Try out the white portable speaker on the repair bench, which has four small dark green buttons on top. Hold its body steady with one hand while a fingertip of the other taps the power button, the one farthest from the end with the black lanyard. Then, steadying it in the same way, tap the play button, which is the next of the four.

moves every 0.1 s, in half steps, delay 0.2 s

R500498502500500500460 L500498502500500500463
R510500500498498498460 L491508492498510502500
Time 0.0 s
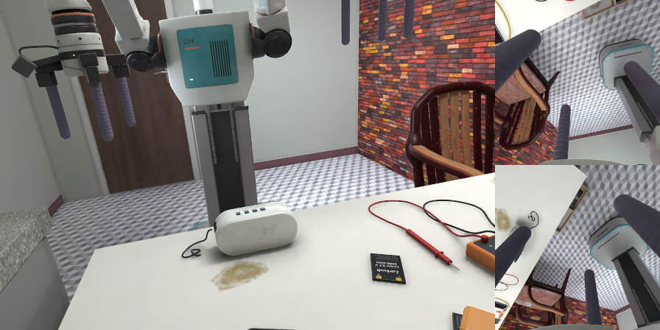C518 R432523392500600500400500498116e413425483 L568496428500600500400500498116e518404510

R529504495495496495460 L477522478493524503500
R548508490489496492460 L464538462489536504500
R563510486487494490460 L454550448485548506500
R572510483485492490460 L446556443483554505500
R574512482486492488466 L446556443483556507500e530522466
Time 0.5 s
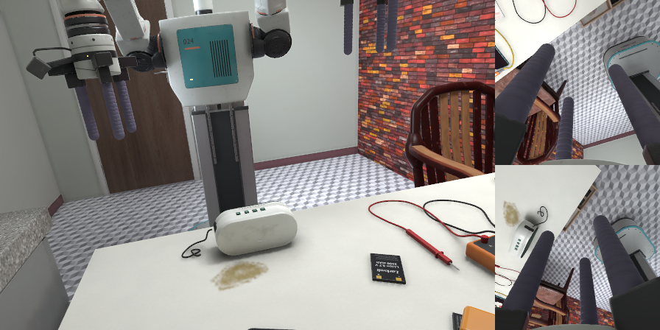C518 R442525389506600494400505494034e415425483 L561504420496600493403497524079e522406507

R574512483486492488500 L446556445485556508500e537526461
R572512483484494487500 L444556444483556507500e543532460
R572514483484492487500 L444558446483556507500
R571514485486492488500 L445558449483556507500
R571514485486492488500 L443558448483554507500
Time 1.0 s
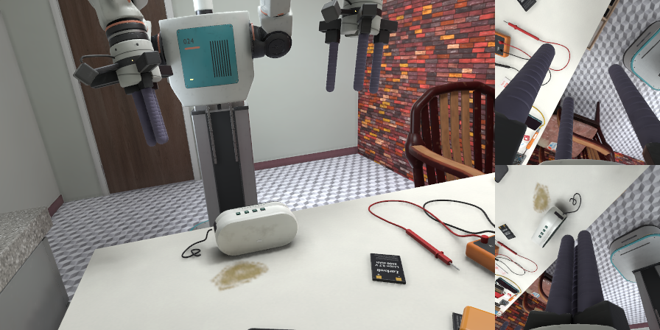C518 R463529384517597481402514485008e420428481 L546521404483597485430499571079e531413498

R572516483484492487500 L443558448483554507500
R570518483484494487500 L443560450483556507500
R569520485486494488500 L445562453483556507500
R567522486486492488500 L445562455483556507500e527584444
R565526486486492488500 L444564459483556507500e519590446
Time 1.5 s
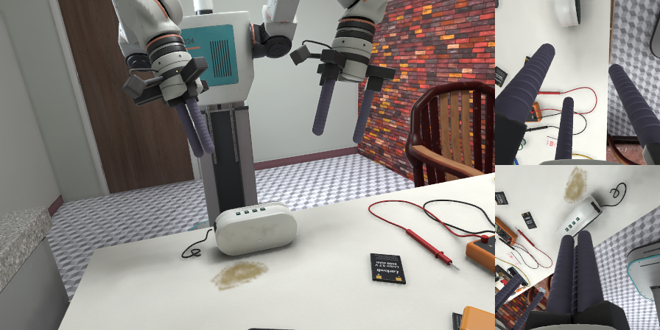C518 R481534379528591471405522477008e424433479 L532536391469594484471507595079e541424488

R557528487486492488500 L449562467485552508500e514592450
R546532491487494490500 L455558475487546508500e509590459
R531530495489496492500 L464546484487536506500
R514524498491496494500 L475534492491524505500
R504512501 L484516497494514501500
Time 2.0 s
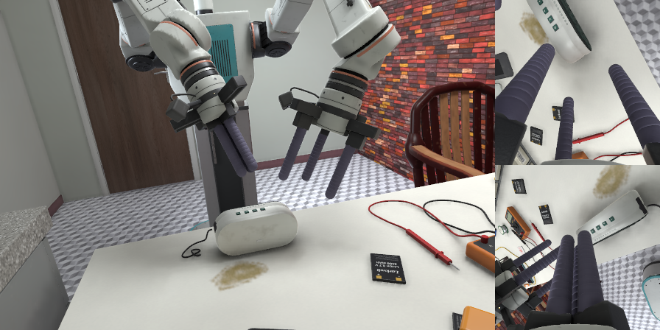C518 R498544375540584462410528467008e428443474 L518555380455589490521521595079e546449474

R499504504498500498500 L491506503
hold
hold
hold
hold
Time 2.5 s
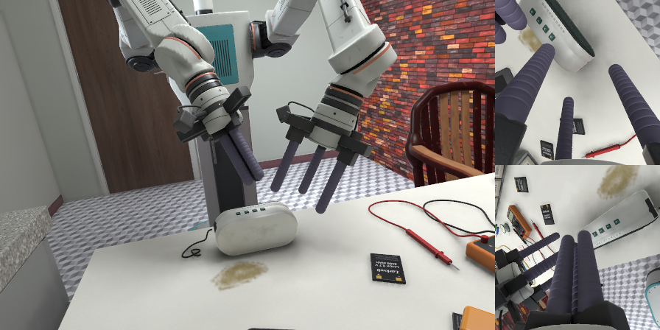C518 R499545375541582460411528465008e428444474 L516558380454588491527524593079e546452472

hold
R495496503 L497494504
hold
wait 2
L498498502
hold
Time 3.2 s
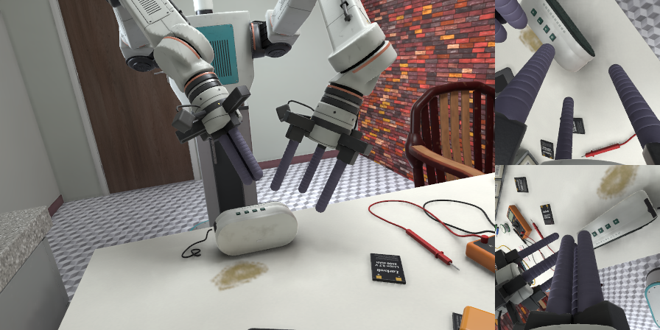C518 R499545375541582460411528465008e427443474 L516557380454588491527524593079e546452473

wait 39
R506508501 L488518502
R514518500 L479538503
R514524500500498500500 L477542502
R512520500 L480532501500500502500
R508520501 L484522499
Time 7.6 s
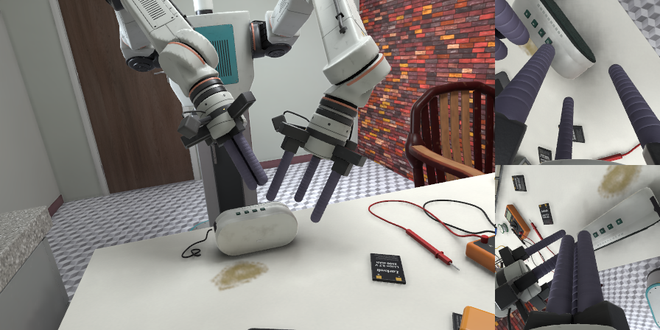C518 R501549374541582461411528465008e430447473 L513564380454588491527523593079e545456471

R504516501 L490514500500500500475
R502514502
R499510504 L497500504
hold
hold
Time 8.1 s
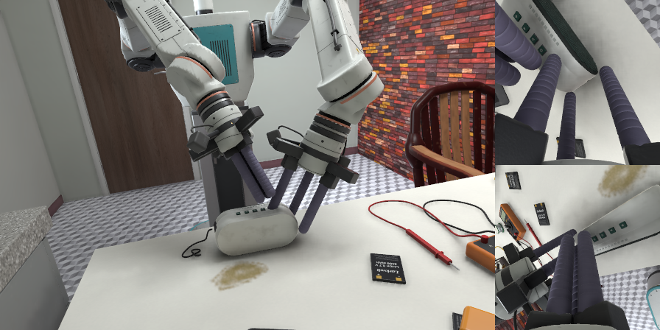C518 R503554374542582461411529465007e431451471 L510568379453588491527523593056e544460470

L497498504500500500497
hold
R498498502
hold
hold
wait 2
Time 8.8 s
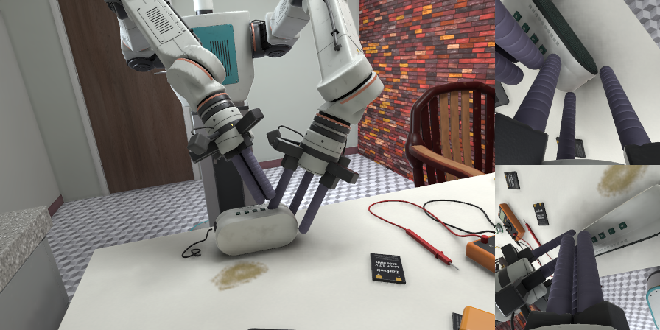C518 R503554374542582461411528465007e431451471 L510568379453588491527523594056e544460470

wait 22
R498506502500500498500
R498516502
R498516502
R498510502
R498506502
hold
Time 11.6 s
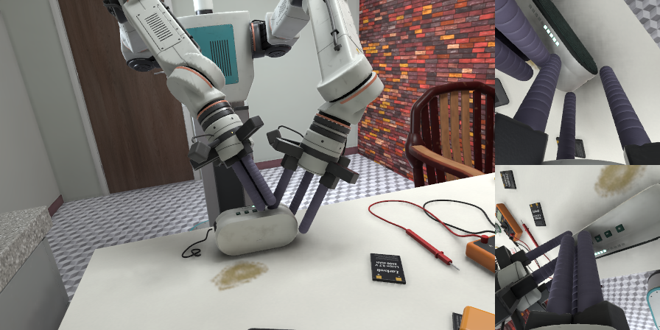C518 R503557374542582461411529465007e431453470 L510568379453588491527523594056e544460470

R498496502
R496486501
R484480499
R474480498
R480488499
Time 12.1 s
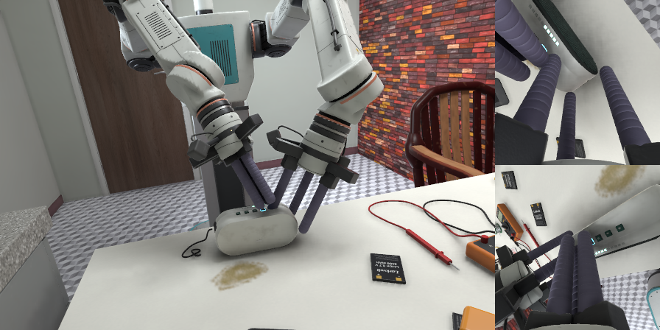C518 R502556374542582461411529465007e430453471 L510568379453588491527523593056e544460470

hold
hold
R499498504
hold
hold
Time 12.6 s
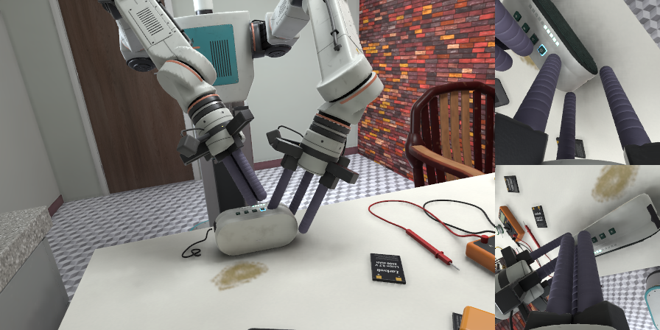C518 R499554373542582461411529465007e428451471 L510568379453588491527523593056e544460470

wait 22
R498508502
R498516502500502500500
R500516502
R500510502
R497508504
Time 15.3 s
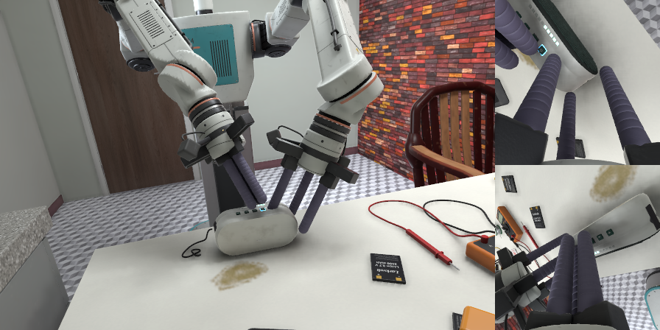C518 R499556373542582461411529465007e428452470 L510568379453588491527523593056e544460470

R497508504
R497498504
R497486504
R497476504
R498470502
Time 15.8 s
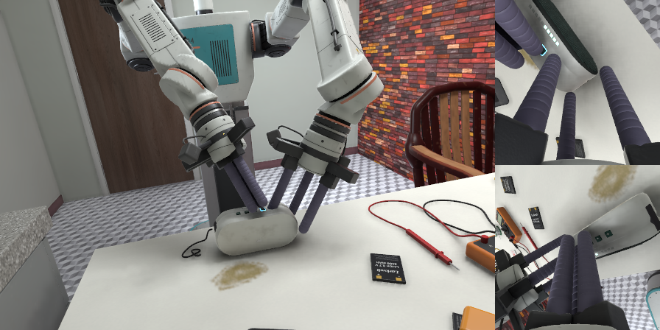C518 R499557374542582461411529466007e428452470 L510568379453588491527523594056e544460470

R498480502
hold
hold
hold
hold
hold
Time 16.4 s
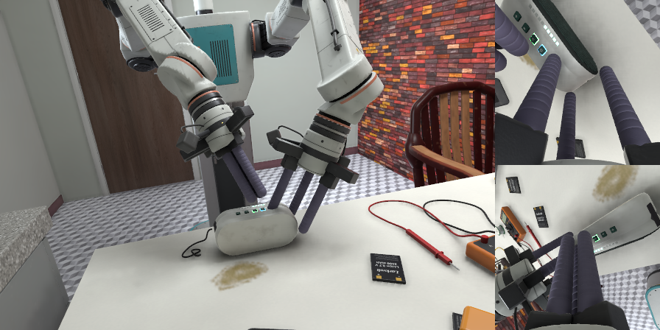C518 R499553373542582461411529466007e428449471 L510568379453588491527523594056e544460470

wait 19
L500498502500500500522
hold
hold
hold
L497496504
R495484507 L503486505
R488462512 L511470506
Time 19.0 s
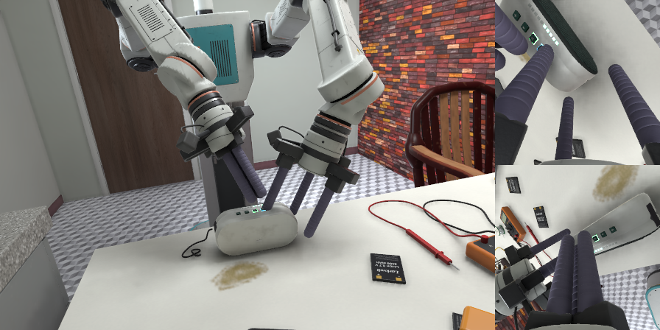C518 R499553373542582461411529466007e428449471 L510568379453588491527523594078e544460470

R483440518 L523450508
R480428521500500500527 L533432509
R478428521 L537424510
R481436519502498500540 L537426510500500498538e510468516
R484452514502500500540 L531438509e506476511
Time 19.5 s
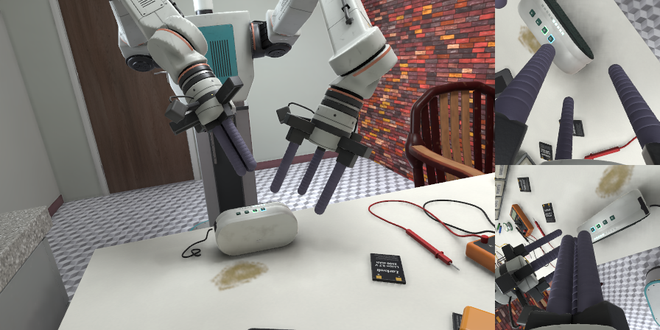C518 R495538378542582460411529465014e424436477 L518554381453588491526524593078e549450474

R489468508500500500540 L519454505e507488507
R495482505500500500540 L512474504e504500501
R498492502500500500540 L504488503e499508496
R498498502500500500521
hold
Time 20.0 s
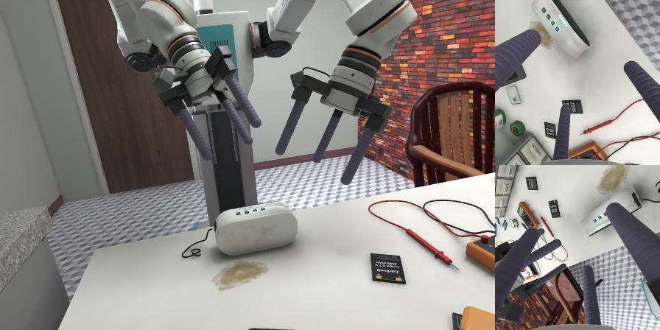C518 R493530379542582461411529466111e422431480 L523544382454588491527523594116e550444477

hold
hold
hold
hold
hold
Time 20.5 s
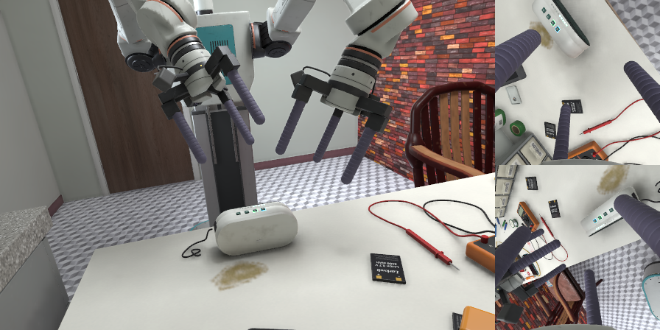C518 R493530379542582461411529466116e422431480 L523544382454588491527523594116e550444477

hold
hold
hold
hold
hold
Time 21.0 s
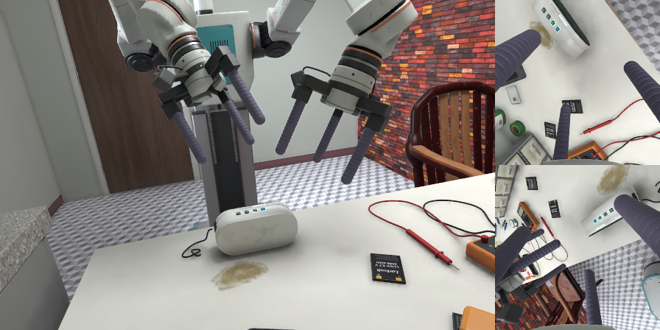C518 R493530379542582461411529466116e422431480 L523544382454588491527523594116e550444477

done
